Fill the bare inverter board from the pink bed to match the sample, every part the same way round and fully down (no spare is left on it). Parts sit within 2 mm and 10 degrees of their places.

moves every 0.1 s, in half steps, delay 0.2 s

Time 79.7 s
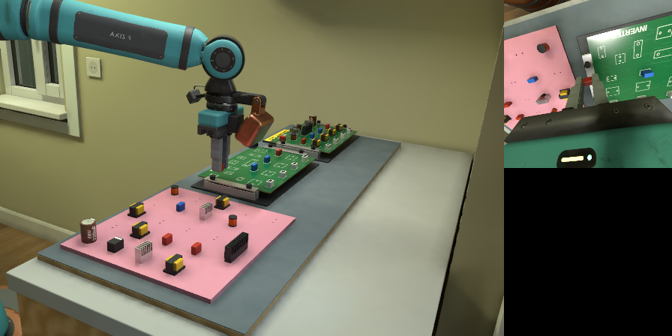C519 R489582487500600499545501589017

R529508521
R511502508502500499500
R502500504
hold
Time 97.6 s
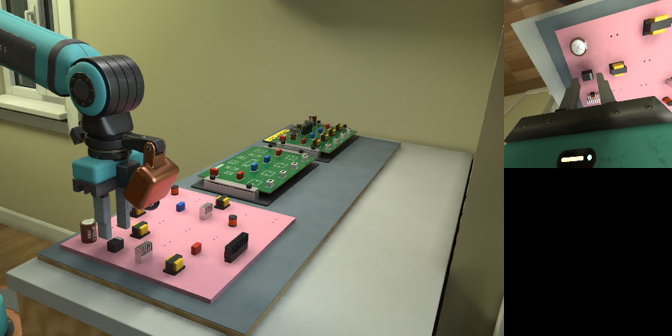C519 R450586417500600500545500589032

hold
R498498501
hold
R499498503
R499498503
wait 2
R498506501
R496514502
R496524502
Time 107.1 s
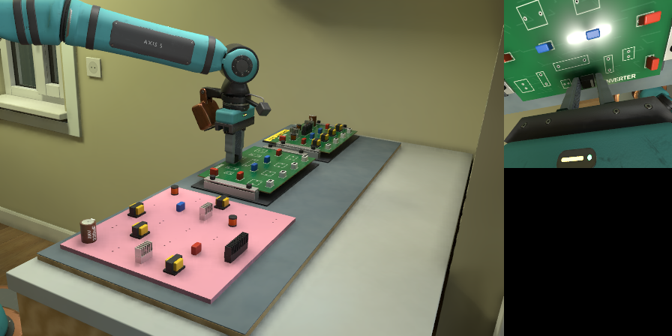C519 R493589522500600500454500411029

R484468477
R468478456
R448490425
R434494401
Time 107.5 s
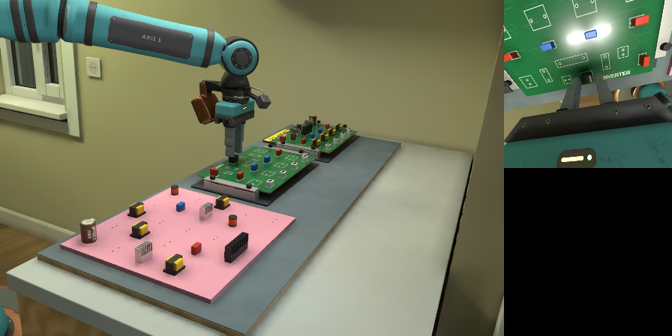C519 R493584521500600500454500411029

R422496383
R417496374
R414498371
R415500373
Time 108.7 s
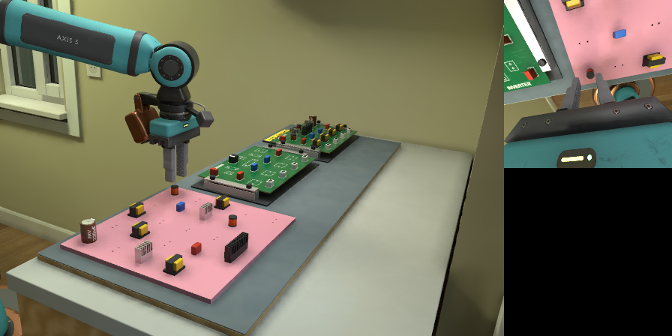C519 R464586478500600501455501411029

R497498499
hold
R499500498
R499506498
R498514496
R496524497
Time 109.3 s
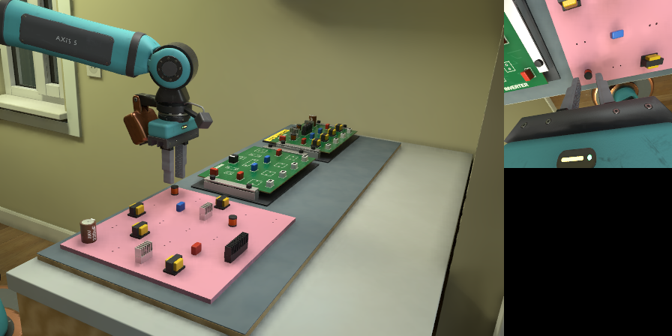C519 R464586477500600500455500411029

R497528499
R497528499
R498522501
R498516501
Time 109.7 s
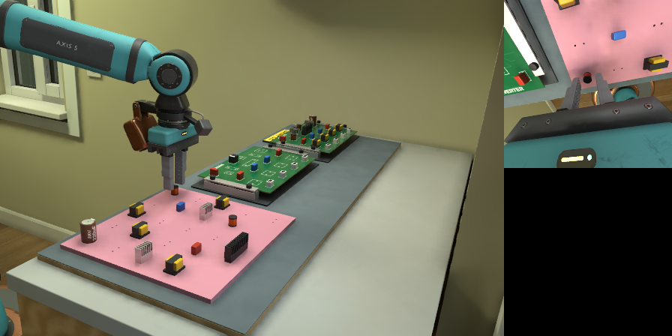C519 R464590477500600500455500411029

hold
hold
hold
hold
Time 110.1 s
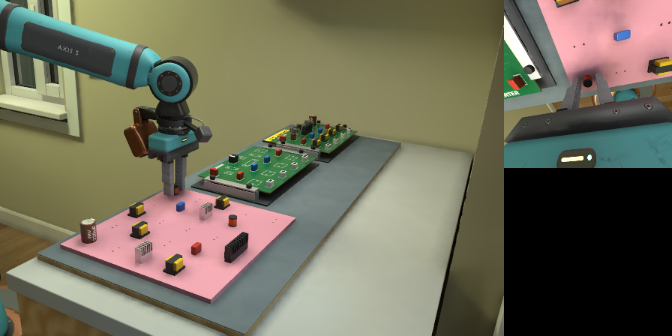C519 R464593477500600500455500411029

R497496499500500500471
hold
hold
hold
R500494500
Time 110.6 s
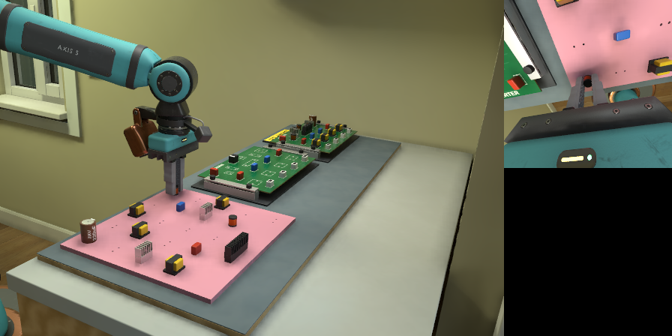C519 R464593477500600500455500411015

R500486500
R501468502
R501448506
R510436520
R522438540
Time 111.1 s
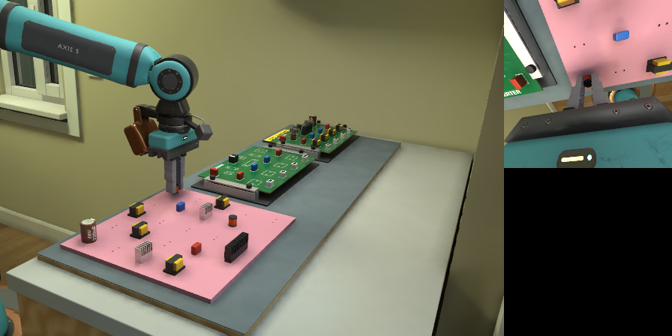C519 R464591477500600500455500411014

R539452565
R554472589
R563486607
R567494616
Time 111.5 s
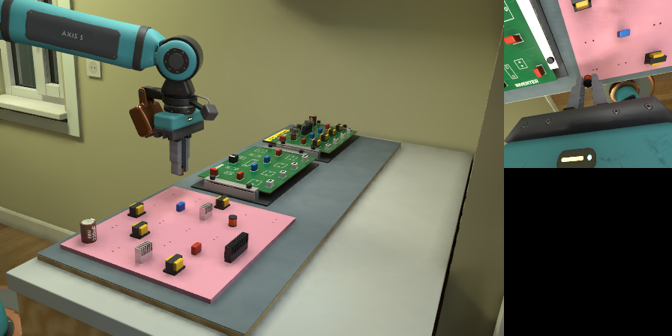C519 R467582482500600500455500411014

R572496621
R572498621
R572498621
R572498621
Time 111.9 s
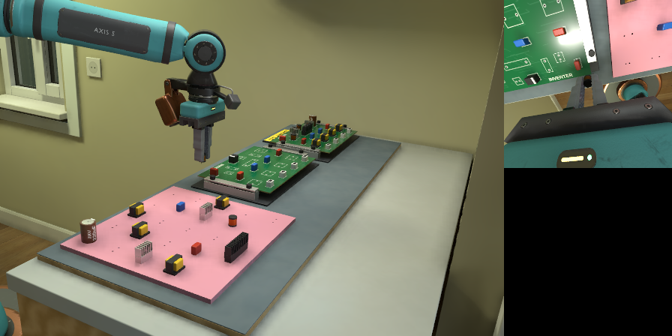C519 R479581501499600499455499411014

R570498617
R565500611
R553504592
R539512568
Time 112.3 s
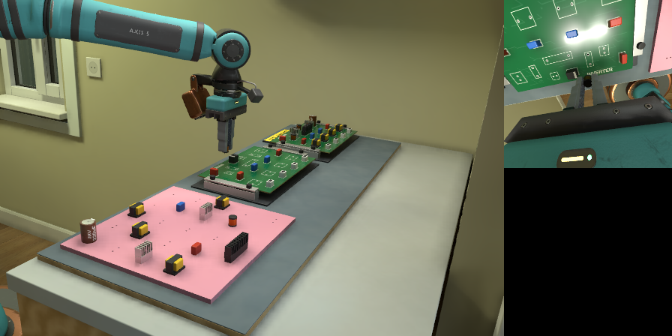C519 R489581518499600499455499411014

R523516542
R513514521
R504510507
hold
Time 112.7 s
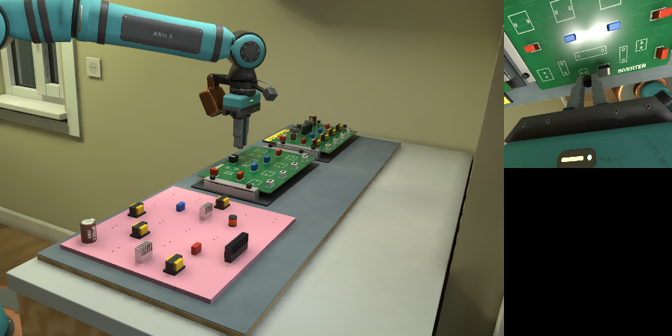C519 R497582530500600500455499411014

hold
R497498499
hold
hold
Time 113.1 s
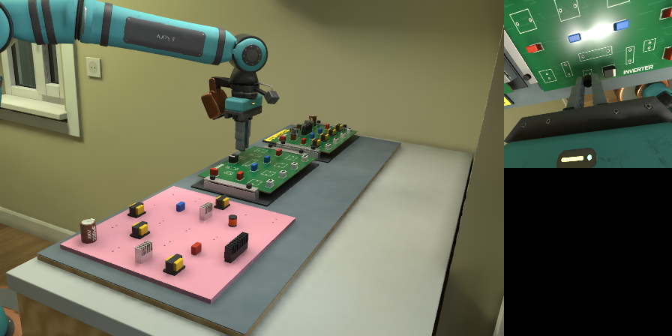C519 R498584531500600500455500411014

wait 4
R497500499
R497504499
R497510499
R499512498
R499512498
R499510498
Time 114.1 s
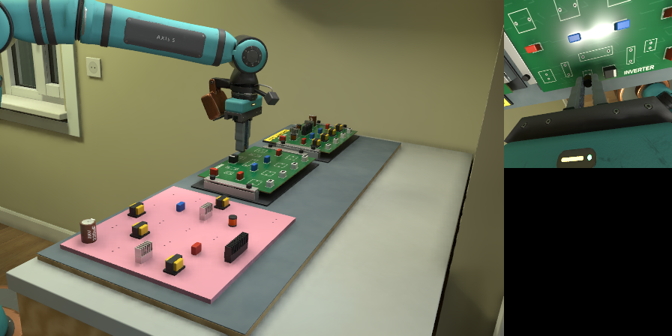C519 R498585531500600500455500411014

R497508499
R497506499
R497508499
R497508499
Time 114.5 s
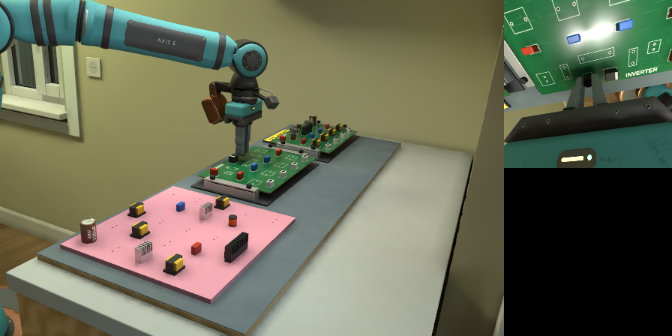C519 R498587531500600500455500411014

R497506499
hold
R497500499
hold
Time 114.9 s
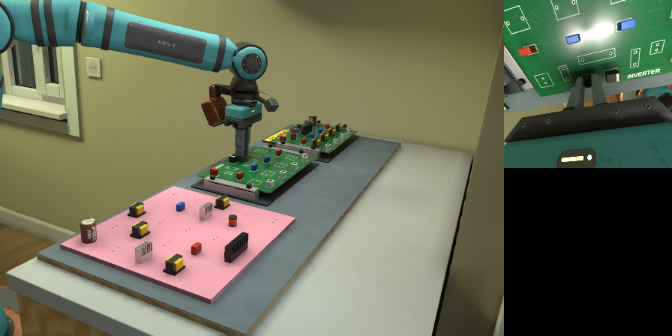C519 R498589531500600500455500411014

hold
R497500499500500500512
hold
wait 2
R497492499
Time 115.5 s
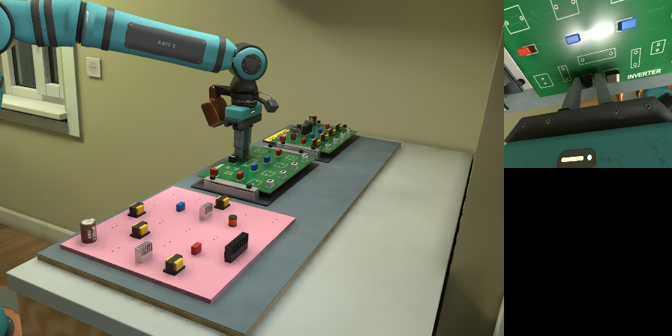C519 R498589531500600500455500411026

R497484499
R498472496500502500500
R498460496
R498460487500512500500
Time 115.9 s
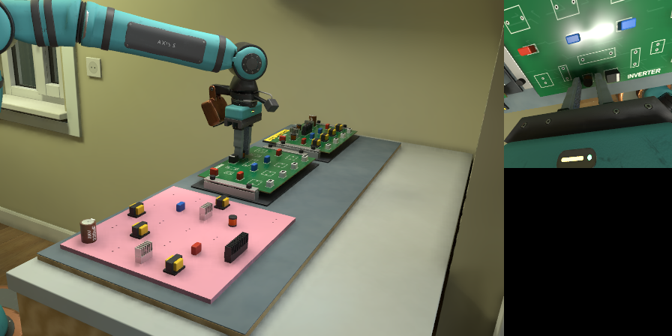C519 R498588532500600500455500411026

R498470474501526497500
R496484453500548500500
R495492431500568500500
R494496415500586500500
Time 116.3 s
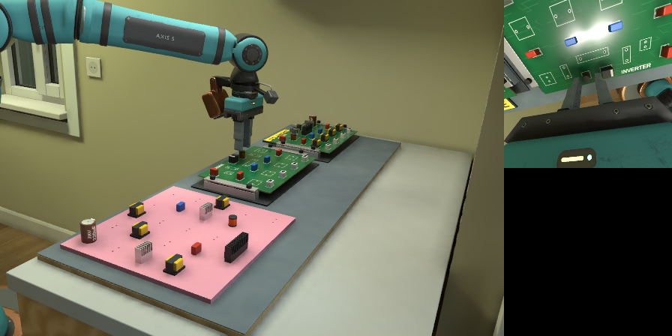C519 R498583529500600500448500414026

R496498406500594500500
R495498402500600500500
R496498402500600500500
R495496401498600499500
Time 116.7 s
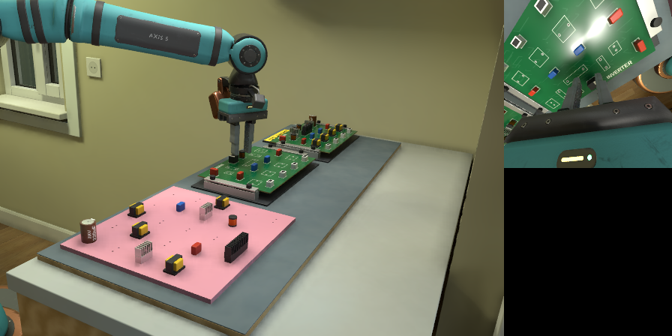C519 R497583515500600500413500452026

R495496402498600499500
R497496401498600500500
R495498401500600500500
R496498400500600500500
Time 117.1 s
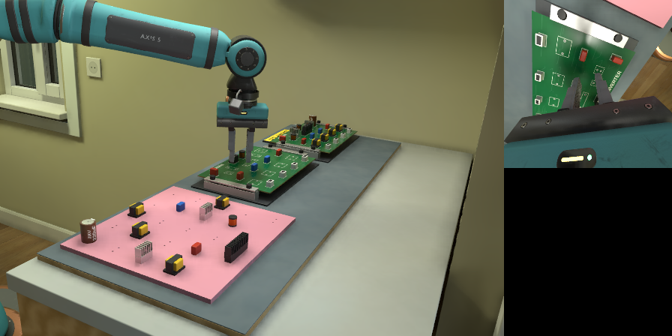C519 R497583501500600500400500497026

R494498401500600498500
R495496403499602498500
R495496402499602498500
R496496401500600500500
